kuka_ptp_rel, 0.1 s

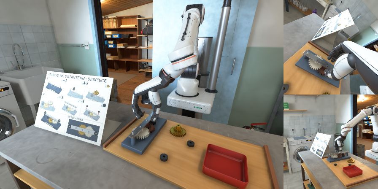R joints -8 19 100 -63 86 90, 606 -54 968, 0 1 -100, -2 -100 -1, 44, tips 21 33 176, 33 99 178, 9 99 178, -14 57 94, -30 55 85. Torso joints 484. Base. Camera 1104 210 1306, -80 -46 -38, -49 87 -2

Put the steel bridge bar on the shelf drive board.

PTP_REL {A1 -0.01, A2 0.38, A3 0.32, A4 0.11, A5 -0.69, A6 0.73}
GRIP(26.0)
SET_thumb({thumb_x 0.0, thumb_y 3.2, thumb_z 0.0})
SET_index({index_x -0.2, index_y -4.4, index_z 0.0})
SET_middle({middle_x 0.0, middle_y -4.5, middle_z 0.0})
